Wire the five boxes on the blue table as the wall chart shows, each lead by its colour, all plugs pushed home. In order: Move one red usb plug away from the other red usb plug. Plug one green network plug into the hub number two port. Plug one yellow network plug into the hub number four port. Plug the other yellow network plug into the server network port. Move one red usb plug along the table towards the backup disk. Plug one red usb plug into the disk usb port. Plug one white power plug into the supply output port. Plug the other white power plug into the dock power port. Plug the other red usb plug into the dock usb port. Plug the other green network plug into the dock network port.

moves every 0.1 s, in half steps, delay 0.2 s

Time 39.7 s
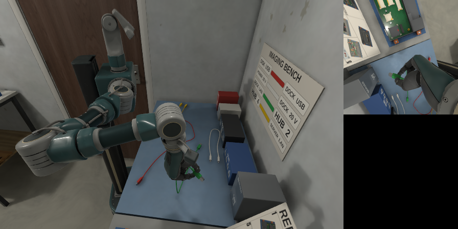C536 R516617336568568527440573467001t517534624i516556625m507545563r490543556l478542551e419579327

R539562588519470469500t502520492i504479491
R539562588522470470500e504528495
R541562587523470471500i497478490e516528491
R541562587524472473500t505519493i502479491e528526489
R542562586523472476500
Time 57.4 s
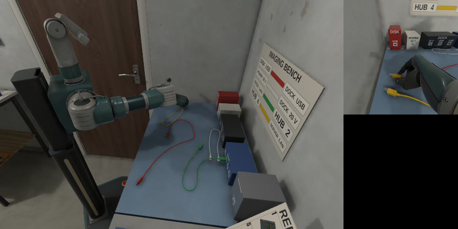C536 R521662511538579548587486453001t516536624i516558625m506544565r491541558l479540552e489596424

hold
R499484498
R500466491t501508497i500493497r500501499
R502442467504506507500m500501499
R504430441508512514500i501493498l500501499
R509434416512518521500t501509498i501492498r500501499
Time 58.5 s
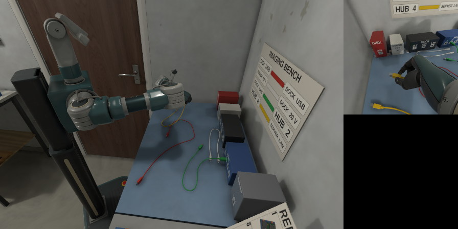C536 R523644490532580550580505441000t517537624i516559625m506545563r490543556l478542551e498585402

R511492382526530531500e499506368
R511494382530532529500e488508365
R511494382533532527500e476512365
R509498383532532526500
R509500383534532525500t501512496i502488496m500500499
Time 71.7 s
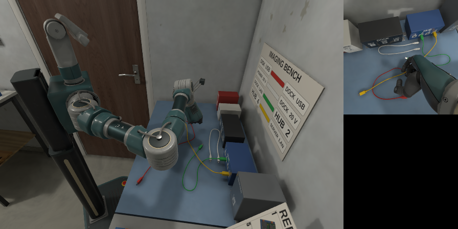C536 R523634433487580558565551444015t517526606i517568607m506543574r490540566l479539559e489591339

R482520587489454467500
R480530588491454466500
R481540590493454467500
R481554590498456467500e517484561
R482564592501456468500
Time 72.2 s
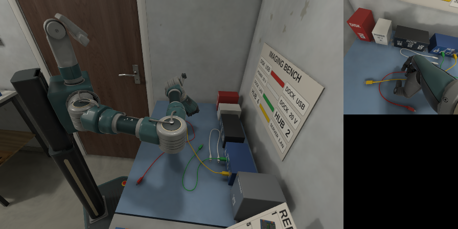C536 R519639455490589544593524473018t517524606i517570608m506543574r490540566l479539560e497593356

R483570587502462470500
R485578572502470478500
R491556546504482486500
R495530521
hold
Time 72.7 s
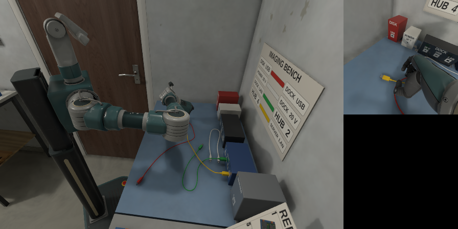C536 R516656475497591541600501505018t517524606i517570608m506543574r490540566l479539560e500596371

R497502499500502500500
hold
hold
hold
R498506508
R498516517
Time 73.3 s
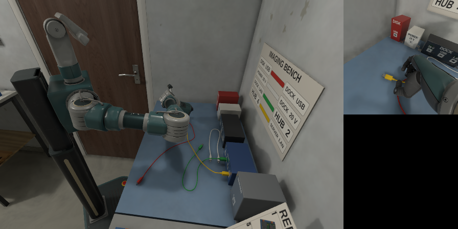C536 R516659476497591542600500506018t517524606i517570608m506543574r490540566l479539560e500599373

R498534530
R500548537
R499556535500498500500
R498552526
R496536514
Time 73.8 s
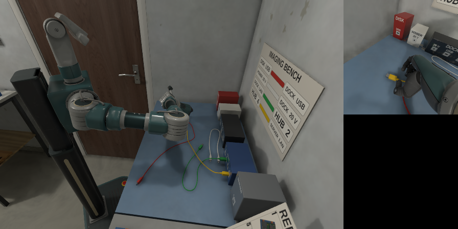C536 R516665481497591542600500506018t517524606i517570608m506543574r490540566l479539560e500602379

R497520506
hold
hold
R498502501t499500500
Rt500503500i500497500
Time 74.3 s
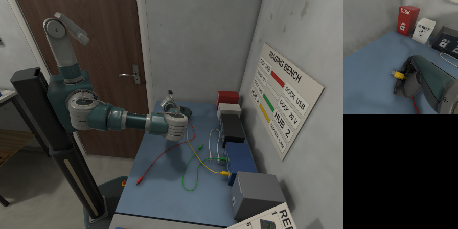C536 R516673485497591542600500507018t518524606i517570608m506543574r490540566l479539560e499607383

Rt500505500i500495500
R498504501
Ri501495500
Ri500496500
Rt499502501i500496501
Rt499503501i500496501
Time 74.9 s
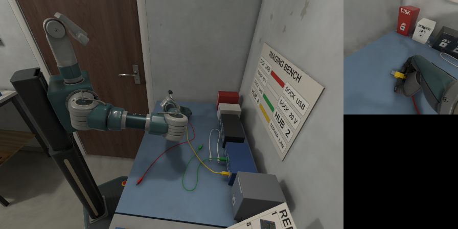C536 R516673485497591542600500507010t518529606i518564607m506543574r490540566l479539560e499607383

Rt499504500i500496500
Rt500504500i501495500
Rt500504500i501495500
Rt500501499i501498499
Rt500506497i501493496m500500497r500500498l500500498
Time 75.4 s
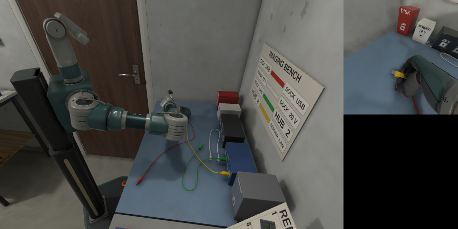C536 R516673485497591542600500507004t518532606i518559608m506543574r490540566l479539560e499607383

Rt501511495i502489494r500500497l501500497
Rm500500497
Rt500511495m500500497r500500497l501501497
Rm500500497r500500497
Rt500511495i501489494m500500497l500500498
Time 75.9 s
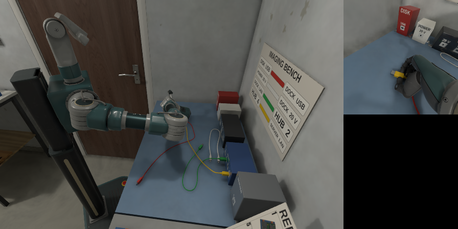C536 R516673485497591542600500507003t519533606i520558608m506543571r490540563l479539557e499607383

Rm500500497r500500497l500500498
hold
Rm500500497r500501497l500501498
hold
hold
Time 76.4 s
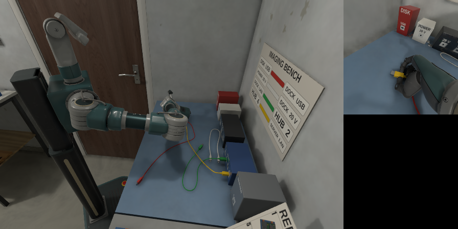C536 R516673485497591542600500507003t519533606i522558608m506543567r491540559l479540553e499607383

R497498499t500511495m500501498r499501498l500501498
R497492499
R498482501
R498472501t500508496i498491495m500501499r500502499
R497466499t500505498i498493497
R497468499
R498478501
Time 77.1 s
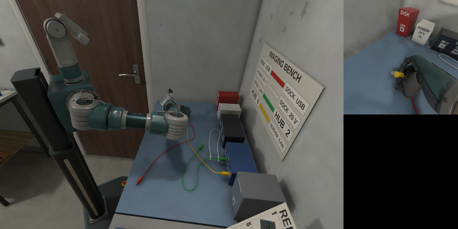C536 R516670485497591542600500507003t518533606i521558609m506545563r490542556l478541551e499606383

hold
hold
R497498499
R506498490500506500500e502492495
R524498464500518500500e502486483
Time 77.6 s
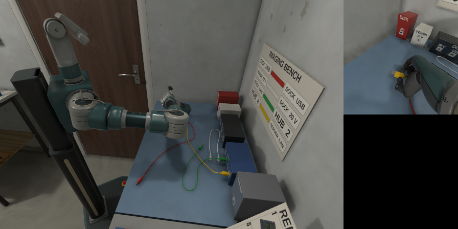C536 R516666485497591542600500507004t518533607i518559609m506545563r490543555l478541551e500603382

R548498426499534498500e501482461
R571496379501554497500e500468441
R590490330501574497500e495456421
R596480284501594497500
R585470242498612496500t500507497i501492496
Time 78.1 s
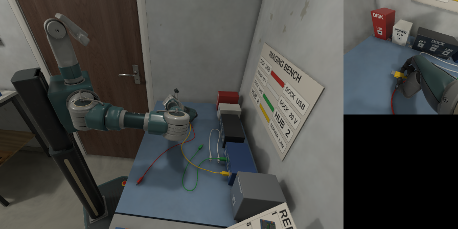C536 R528665467510590542598499479004t518533607i518559609m506545563r490543555l478541551e500599375

R558464218496622497500t501508496i502491495
R523458221496622497500t501509495i502490494
R488462244496614497500t501510495i502489494
R464468285495598498500t501511494i502488493
R455476333496580500500t501512494i502487493
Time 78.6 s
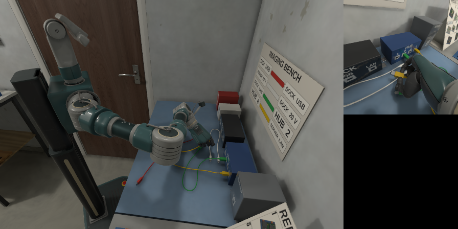C536 R544657401542590514538497408004t517533607i519558609m506545563r490543555l478541551e492594345

R456482383496558500500
R469490430498536501500
R484496470498518501500
hold
R498498501t501511495i502488493
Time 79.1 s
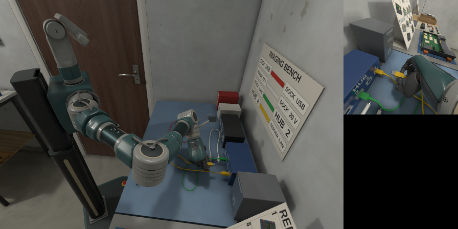C536 R536652367543590490486495401004t517533607i518558609m506545563r490543555l478541551e482594328

Rt501508496i502491495
Rt501506497i502493496
hold
Ri501493496
hold
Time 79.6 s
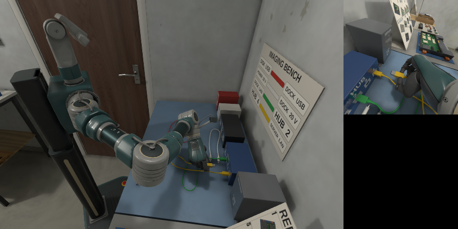C536 R536652367543590488485495401004t518533607i519558609m506545563r490543555l478541551e482594328

R496490502
R496472502
R498464501
R497476499
hold
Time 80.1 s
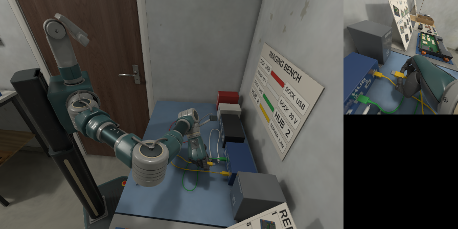C536 R536649367543590488485494401004t518533607i518558609m506545563r490543555l478541551e482593328

hold
hold
B500502496
B497507484
R496498502 B493516466
B489525448
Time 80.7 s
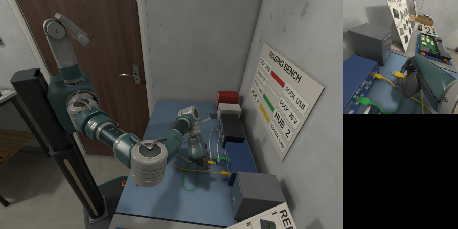C536 R535648366543590488484495401004t518533607i518558609m506545563r490543555l478541551e481592328

B487531436
B487533432
B487532434
B489528443
B491520458
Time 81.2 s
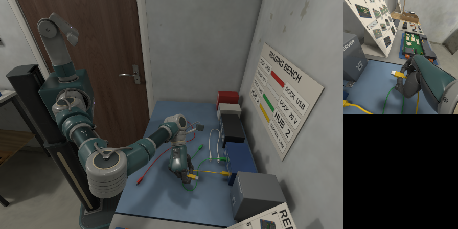C536 R513647348540590480466495406004t518533607i518558609m506545563r490543555l478541551e456592320

B496511477
hold
hold
hold
hold
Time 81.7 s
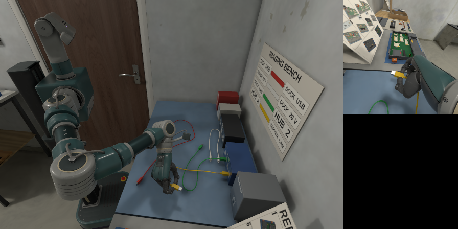C536 R500647340537590476456495410004t518533607i518558609m506545563r490543555l478541551e436593318

hold
hold
hold
R498496501
R497482504t500506497i501492496e499488498
R496466509
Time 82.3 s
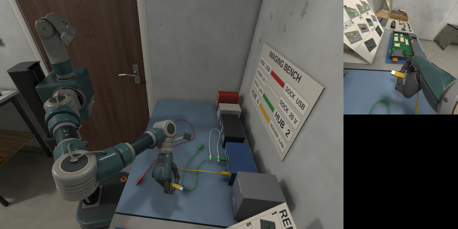C536 R500647340537590476456494410004t518533607i518558609m506545563r490543555l478541551e437592318

R491448525
R487440543500498500500e517418518
R482440567500496500500e526404531
R474458590t501508496i502491495e539420547
R470472608500498500500t501509496i502490494e550434559
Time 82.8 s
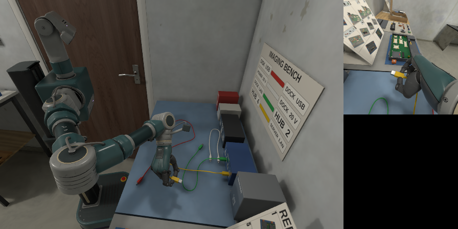C536 R499639344538590477457495410004t517533607i518558609m506545563r490543555l478541551e438583320

R468480613498496501500t501510495i503488493e555444568
R469480615t501512494e554452571
R469480615501494502500t501513494i502486492e550448584
R470480617503494501500t501514493e542430598
R469480615500494500500e532416613
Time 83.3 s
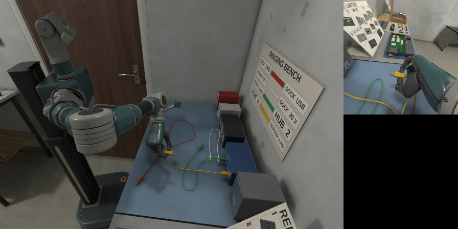C536 R492631369539589477460494409004t518533607i522558609m506545563r490543555l478541551e450566335

R467478616500494500500i502486491e527428615
R469480615501494502500e523450608
R472482579503494501500e506458574
R477486520503494501500e485468519
R482490455503492501500e470484453
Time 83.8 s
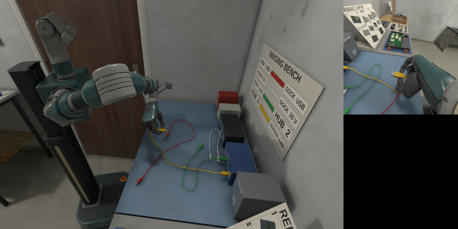C536 R485626397540589478464494407004t517533607i520558609m506545563r490543555l478541551e458549362

R491498409501492502500t502510495i499489493e461504407
R499502389500494500500t502506497i499492495e452516387
R503502384500494500500e444530380
R505502388500494500500t502508496i502491495e437546380
R507504387500494500500t501509495i502490494e428554384
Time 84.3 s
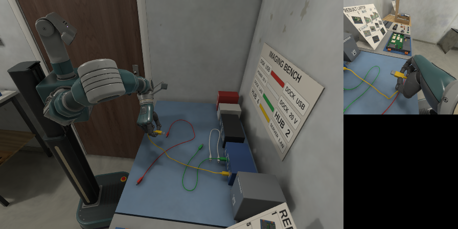C536 R482624386540590482470495405004t518533607i518558609m506545563r490543555l478541551e451546352

R514510388497494499500t501511495i502489494e425556395
R524512389497492499500t501512494i503488493e426576402
R538518395497492499500t501513493i503487492e434596413
R551526401499494498500t501514492i501486491e450608434
R566534416499496498500e474588462
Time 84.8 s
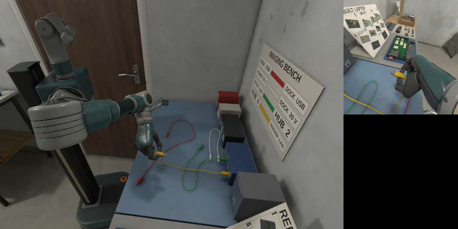C536 R486626358541590485476495403004t518533607i520558609m506545563r490543555l478541551e434559324

R583540434496496497500e501560486
R595544457496494497500e529538507
R600548479e552526524
R601554493499496498500
R602558499499494498500t503513493
